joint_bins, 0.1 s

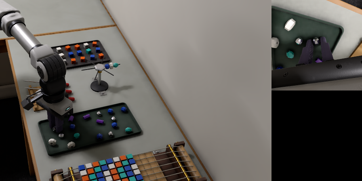R joints -51 86 102 131 101 84 77, 581 -90 19, 0 0 -100, -37 93 0, 19. Torso joints 640. Base. Camera 279 -969 930, 43 64 -64, 86 -50 7

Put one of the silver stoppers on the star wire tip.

128 128 128 128 128 128 128 0 128 128 128 128
